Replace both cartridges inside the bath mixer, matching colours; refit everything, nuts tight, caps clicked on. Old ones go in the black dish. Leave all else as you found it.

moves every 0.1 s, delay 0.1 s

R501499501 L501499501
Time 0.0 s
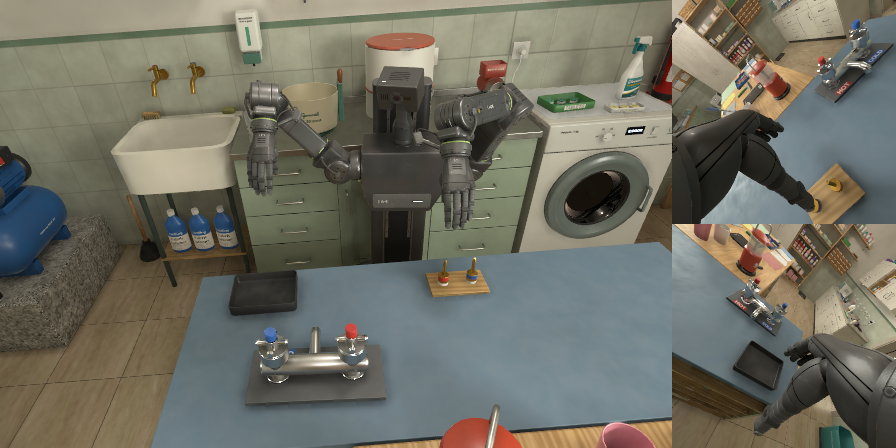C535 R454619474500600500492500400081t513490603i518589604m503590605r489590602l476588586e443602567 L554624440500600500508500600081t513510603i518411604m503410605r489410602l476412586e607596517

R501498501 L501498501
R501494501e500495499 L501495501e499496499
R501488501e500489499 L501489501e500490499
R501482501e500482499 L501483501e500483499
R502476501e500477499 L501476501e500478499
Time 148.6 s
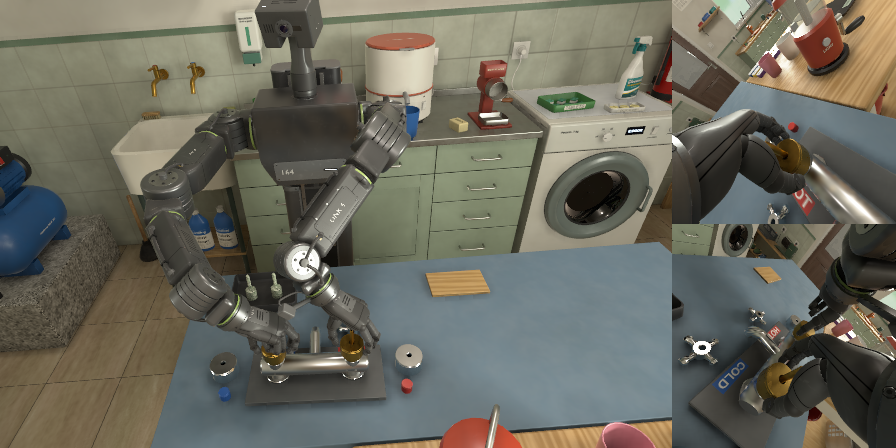C535 R462657379500600500599500511048t513509605i520570605m505569606r492534555l482532550e406605439 L500657380500600500404500530048t513491604i520430605m505431605r492466555l482467550e518583444

R501500502t500505500i500495500m500494499 L501500502t500495500i500505500m500505500
L502501503
R501501502t500505500i500495500m500494500 Lt500495500i500505500m500505500
Rt500499500i500495500m500500501 L502500502t500499500i499500500m500501500
Ri500494500 Lt500492499i499503500m500503499r500500499
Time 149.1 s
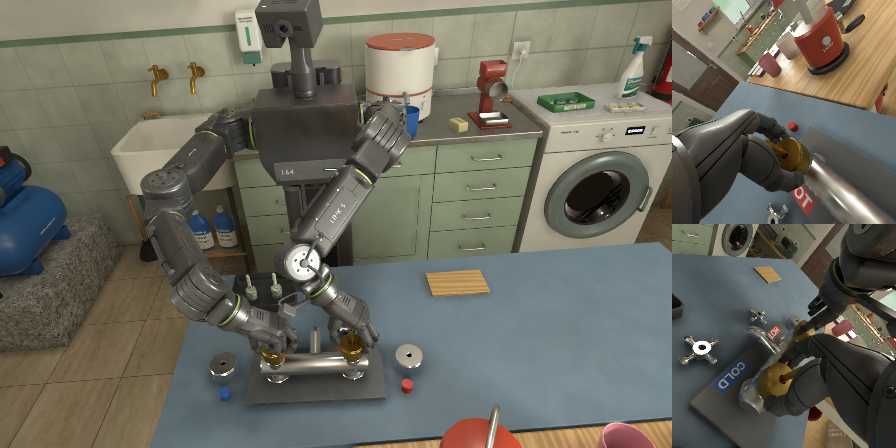C535 R462657379500600500599500511042t513511605i520565605m505565605r492534555l482532550e406605439 L500657380500600500404500530041t513488604i520434605m505434605r492466555l482467550e518583444

R500500501499504500500t500504500i499498500m500497499 L501500501500503500500t501484497i499507499m500506498r500500497l500500498
R500500501499523500500t501513499i499496499m500494498r500500498l500501499 L502500501500522500500t501480496i499510499m500509498l501500498e522495499
R499499500499545500500t501517498i499495499m500493498l501500498 L502500501500544500500e544489500
R500499501500560500500i499493499m500493498r500500497l501500498 L501500501500560500500t501479496i499510498m500509498r500500498l501500498e564493501
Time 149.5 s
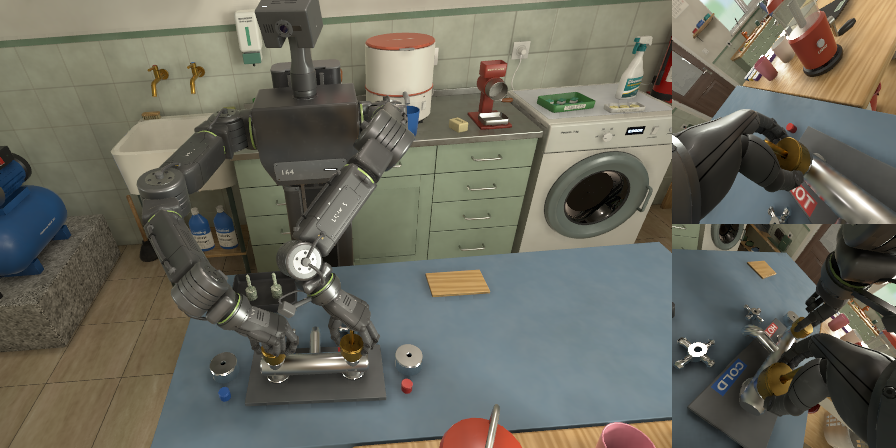C535 R462657379499600500600501490039t513513605i520564606m506564605r492534554l482533549e401603441 L500657380500600500412500547038t513487604i520436605m505436605r492466553l482467548e524581444

R501499501500565499500t501516497i499490498m499491497l501500498 L501499501500565500500r500500498e572503503
R501499501499562498500t501518496i498489498m499489497r500500498l500500498 L500499501500563501500r500500498l500500498
R501499502499559498500r500500498l500500498e510450503 L501499501500560501500r500500498l500500498
R500499503500557499500m500491498r500500498l500500498e514470500 L500500501499559501500e551511510
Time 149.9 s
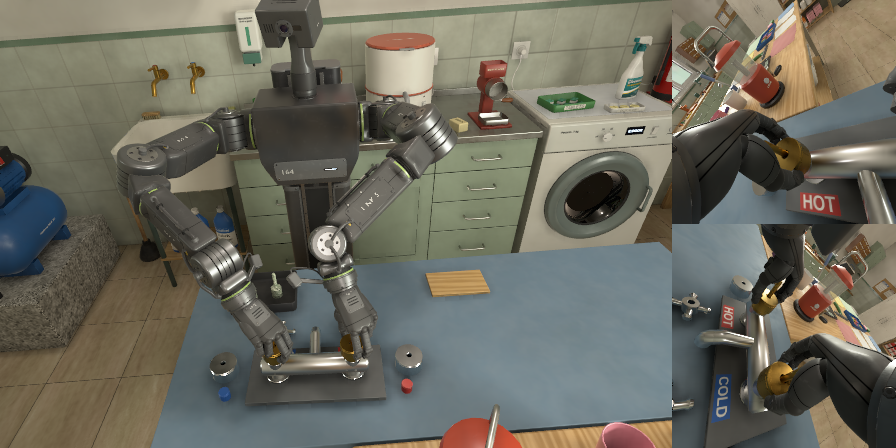C535 R462658379498600500574501433038t512512604i520563605m505563605r492534552l483533546e395593444 L500657380500600501457499590038t513487604i519436605m505436605r492467551l482467546e541581445

R500499502500562499500t502519496r500500498 L500500502499563501500r500499498l500499498
R500499501499566499500 L500500502500567500500
R500498501498567499500r500501498l500501499 L500499502500566500500
R500498501498564500500 L500499501499563501500
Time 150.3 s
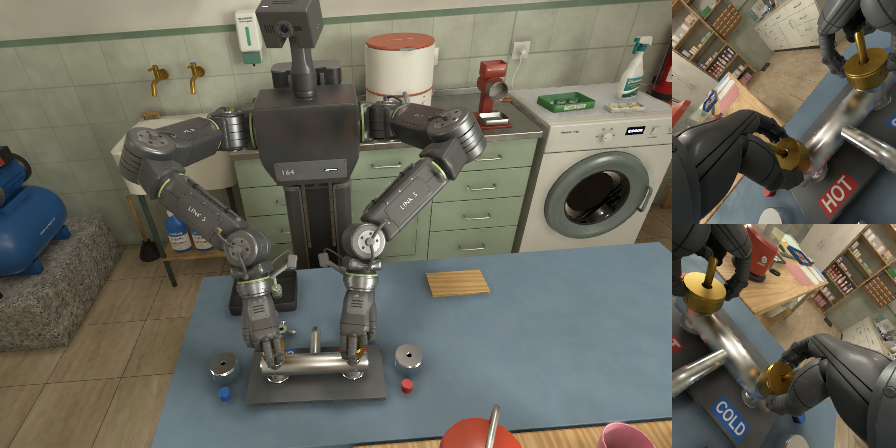C535 R462658379500600501504501400038t511513604i520564605m505564605r492534549l482533545e403584442 L500658380501600502536498593038t513485605i519434605m505435605r492466548l482466544e559585449

R499499501499562500500e548504489 L500500501499560502500t500481496i500511499r500499499l500499499
R500499502500561501500 L500500501499560502500
R499499502501562500500t504519496r499501499l500501499e560504493 L499500501500562501500e486545491
R499501503501566501500e575499500 L499500502500566501500
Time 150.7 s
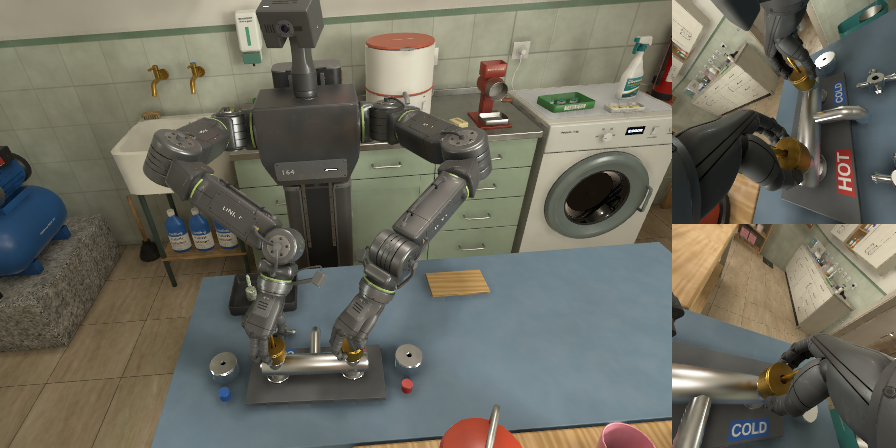C535 R462658379500600499446500416038t511513604i520563605m505563605r492535548l482534544e414584440 L500657380502600501582498557038t513485605i520434605m505435605r492465548l482465543e563595450

R499500503501562501500e583496506 L499500502500563502500
R501498503500544501500e565497508 L499500503500545502500
R502497502499523500500
hold
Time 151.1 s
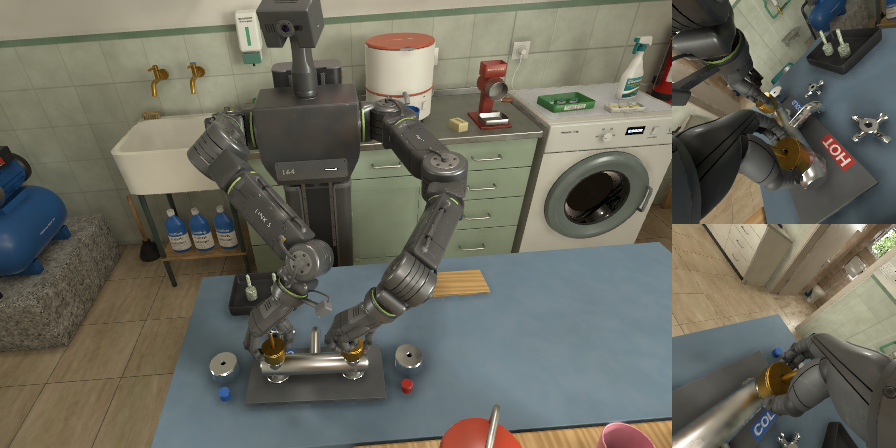C535 R462658379500600500406500465038t512512604i520563605m505563605r491535548l482535543e440582442 L500658380499600500600501495038t512485604i521435606m506435605r492465547l482465543e550606444

L499499503
hold
Rt502517497i499491498m501492498r500501499 Lt502482496i499509498m499509498r500499499
Rt501508499i499496499m500496499 Lt501492499i500504499m500504499
R500498502t500499500i499500500m499500500r500499500 L499498502t501500500i500499500m501500500r500501500
R500498502501484500500i500501500m500501500r500499501e485497498 L500498501500483500500t500501500m501499500r500501501
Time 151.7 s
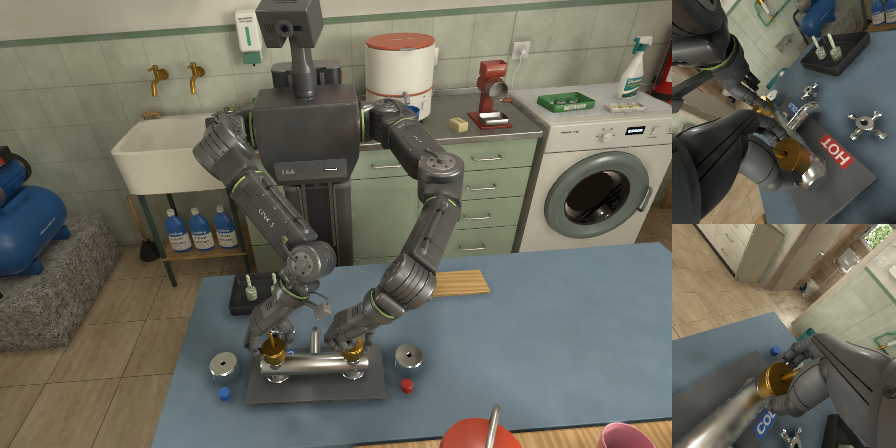C535 R462658379500600499406500467039t512512604i520564605m505564606r491536547l482535543e440582442 L500658380500600500600500493039t511487604i520435605m505435605r492464547l482465543e549606444

R499498502501461500500t500498500i500501500m500501500e461489497 L500498501500461499500t500501500i500498500m500498500
R500498502500442500500t500498500i500502500m500502500e439491496 L500498501499442499500t500501500i500497500m500497500
R501498502500434499500t500496500i500503500m500503500e427501497 L499498501499434500500t500503500i500496500m500496500
R501498501500435499500t500497500i500503500m500503500 L498498502498436502500i500497500m500497500e515450510
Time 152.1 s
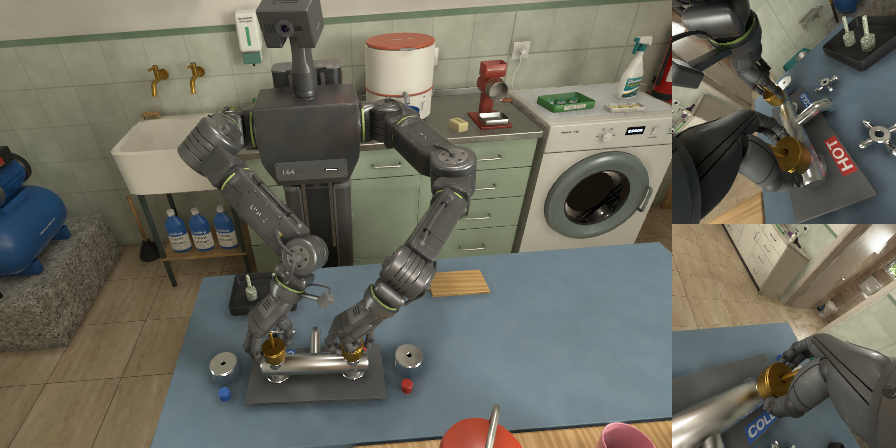C535 R462657379499600500428500431044t512510604i520566605m504566606r491535548l482535543e425579441 L500657380502600501593498536044t511489605i521431605m506432605r492465548l482465543e561599449

R500499500500439499500e438509504 L498498502499440502500t500503500i500499500m500499500r500500501l500501501
R499499500500443499500t501500500i500502500m500502500r500500501l500500501e445513506 L499499503499444502500t501501500r500500503e485456501
R499500501500441499500t500501500i500501500m501501500l501498502 L500499503500441501500i499501500r500501503l500502504e483479497
R499500502500436499500r500499505l500499504 L500499501499436501500r500501505l500501503
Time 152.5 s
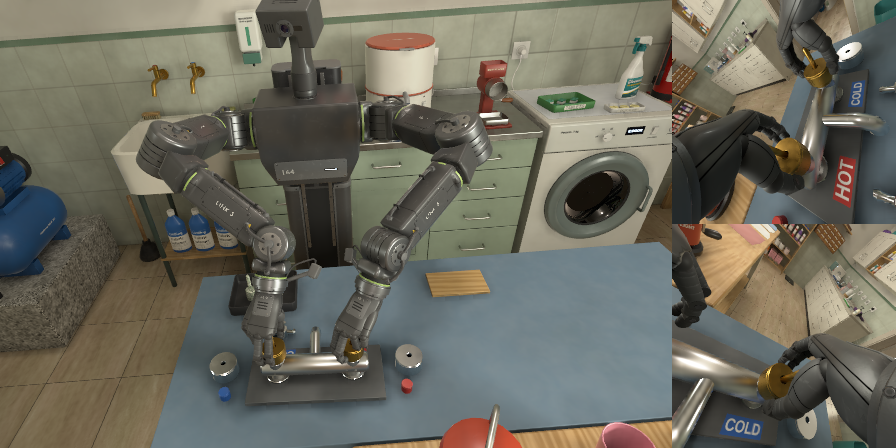C535 R463657379500600501481501402049t512507604i520569605m504569606r491535548l482535543e410581441 L500657380501600501556499583049t511491605i521430605m506430605r492465549l482465544e560585450

R500500502500434499500l500499503 L500497499498433501500t501500500
R500499501499436499500 L500497499498435500500r500500503l501501502
R499499499499440499500r500500502l500500501 L500498500499438500500r500500502l501501503
R499499499499441499500r500500502l500500501e492543498 L500499501500440499500l500500501e450503488
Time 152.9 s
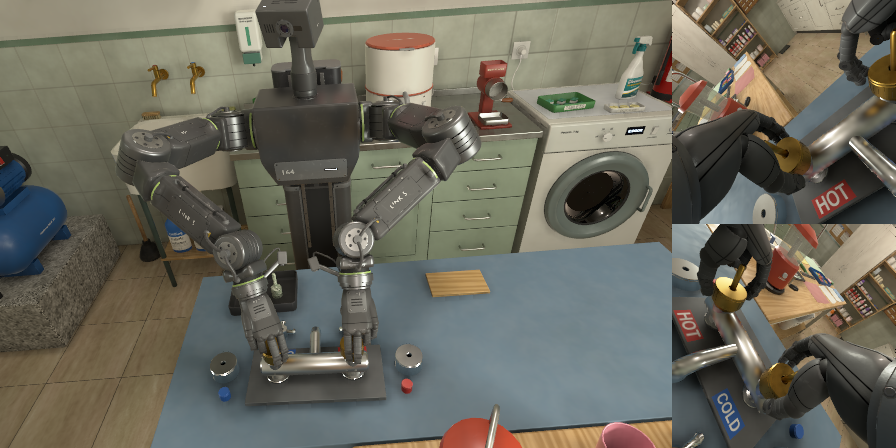C535 R463657380499600502552502414049t512508604i520569605m505569606r492534553l482533547e397586444 L500657380500600500487499599049t512491605i520430605m506430605r492466554l482467547e552583447

R500499500500440499500l500500501 L500500502500439499500l500500501e445505490
R501499501500436498500r500500502l500500501 L500500503501436499500l500500501e433502493
R501499502500434498500r500500501l501500501 L500500504501434499500e420500499
R502500503500449498500l501500501 L499498503500449500500e431498503
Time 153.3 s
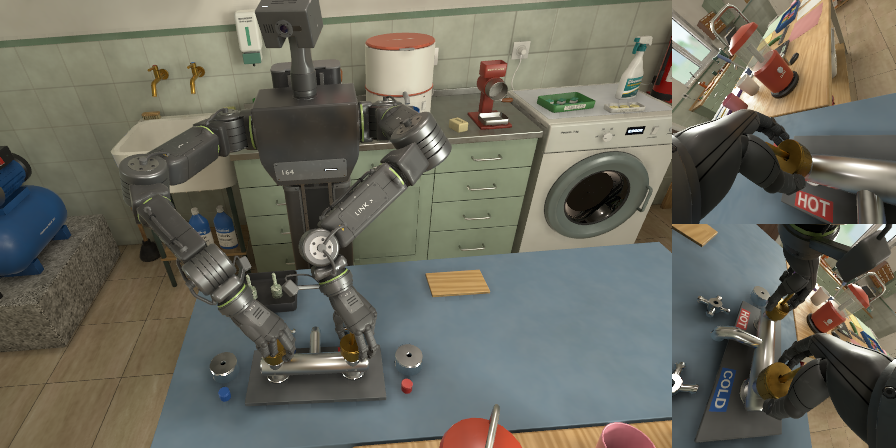C535 R462657379498600500597502475049t512508604i520569605m505569606r492534555l481533548e400603441 L501658380500600500420500560049t512492605i520430605m506430605r492466555l482467549e529584443

hold
R501499503499489499500l500500501 Lt500499500
R501498502499497500500 L500498503500497500500
hold
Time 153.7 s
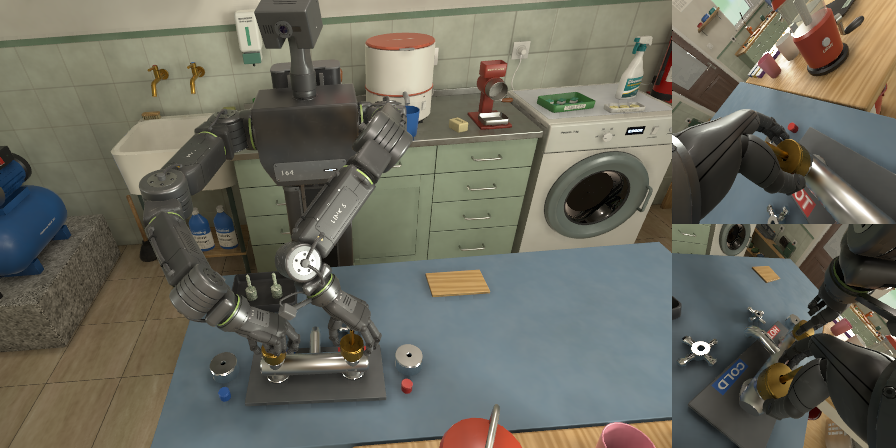C535 R463657379501600500599499510049t512508604i520569605m505569606r492534555l482533549e406605440 L500657380500600500404500530049t512491605i520430605m506430605r492466555l482467550e519583444

hold
hold
R500500501t500506501i500495500m500494500 L500501501t500495500i500505500m499505500
R500501502
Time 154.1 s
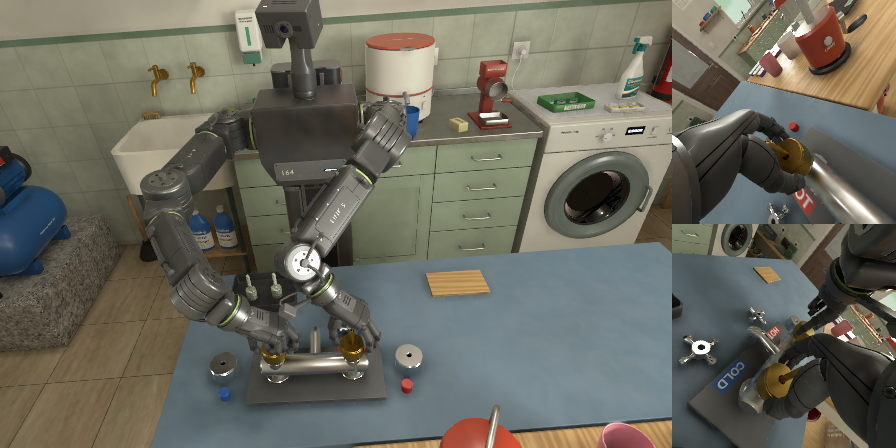C535 R463657379500600500599500511049t512508604i520569605m505569606r492534555l482533550e406605440 L500657380500600500404500529049t512491605i520430605m506430605r492466555l482467550e518583444

R500501502500500501500t500505500i500495500m500494500 Lt500495500i500505500m500505500
Rt500499500i500495500 L501500501t500501500i500505500m500505500
R501500501t501502499i500498499m500498499 Lt500496500i500502500m500502500
R501500501500504500500t501511498i499496499m500494498r500500499l500500499 L501500502500504500500t501488498i500505499m500505498r500500499l500499499
